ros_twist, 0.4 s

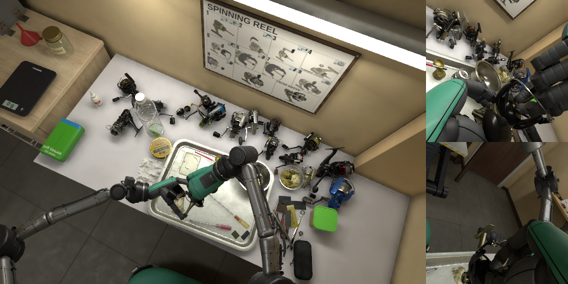R 528 13 203, -8 20 -98, -77 61 19, 0, tips 15 39 123, 16 56 124, 7 44 67, -10 41 59, -21 40 54. L 505 33 164, -26 -95 -14, -95 23 22, 84, tips 14 5 125, 23 -91 126, 5 -97 126, -10 -43 56, -22 -42 51. Base. Camera 399 -78 1039, 34 12 -93, 35 -94 0

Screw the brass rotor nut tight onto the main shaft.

right_twist: {linear: {x: 0.000, y: 0.000, z: 0.000}, angular: {x: -0.11, y: 0.27, z: -1.35}}
right_gripper: {position: 0.000}
right_thumb: {thumb_x: 0.000, thumb_y: 0.000, thumb_z: 0.000}
right_index: {index_x: 0.000, index_y: 0.000, index_z: 0.000}
right_middle: {middle_x: 0.000, middle_y: 0.000, middle_z: -0.004}
right_ring: {ring_x: 0.000, ring_y: 0.002, ring_z: -0.003}
right_little: {little_x: -0.001, little_y: 0.003, little_z: -0.003}
left_twist: {linear: {x: 0.000, y: 0.000, z: 0.000}, angular: {x: 0.00, y: 0.00, z: 0.00}}
left_gripper: {position: 0.069}
left_thumb: {thumb_x: 0.003, thumb_y: -0.001, thumb_z: 0.000}
left_index: {index_x: 0.000, index_y: 0.000, index_z: 0.000}
left_middle: {middle_x: 0.000, middle_y: 0.000, middle_z: 0.000}
left_ring: {ring_x: 0.000, ring_y: 0.000, ring_z: 0.000}
left_little: {little_x: 0.000, little_y: 0.000, little_z: 0.000}
cmd_vel: {linear: {x: 0.000, y: 0.000}, angular: {z: 0.000}}
